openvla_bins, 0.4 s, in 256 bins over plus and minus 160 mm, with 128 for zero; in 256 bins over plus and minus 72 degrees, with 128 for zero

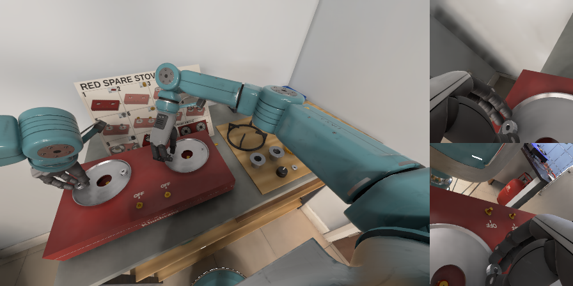R -143 37 457, -1 70 72, -37 66 -65, 12, tips 14 33 124, 23 58 125, 6 60 125. L -373 110 390, 0 70 72, 100 1 -1, 22, tips 15 -29 124, 24 -65 126, 6 -66 125. Base. Head -23 46. Camera 1276, 0 -70 -72

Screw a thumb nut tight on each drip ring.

128 129 129 128 128 128 0 128 128 128 128 128 128 128 128 128 128 128 128 128 128 128 59 128 128 128 128 128 128 128 128 128 128 128 128 128 128
